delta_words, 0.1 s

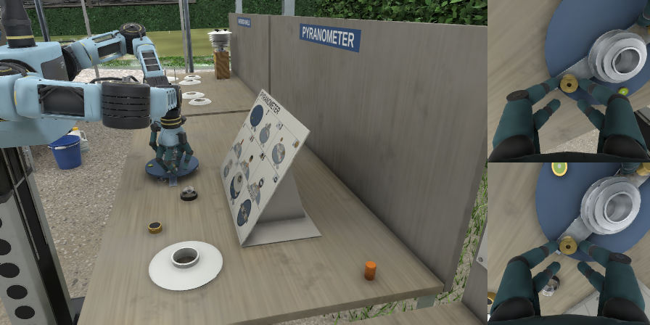R -225 446 986, -2 100 2, 60 0 80, 29, tips 18 -22 131, 19 23 131, -19 21 131, -19 -21 131. L -281 446 1130, 2 100 -2, -40 -1 -91, 28, tips 18 22 131, 19 -22 131, -19 -21 131, -19 21 131. Base. Camera 498, -1 41 91, 100 3 0

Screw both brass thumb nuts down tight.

R right 1 up 1 away 1 tipnear 1 ccw 6 tipright 1 close 1t500500500i500500500m500501500r500499500 L left 2 up 1 near 3 tipaway 1 ccw 7 tipleft 1 close 1t500501500i500500500m500500500r500501500 B500500500
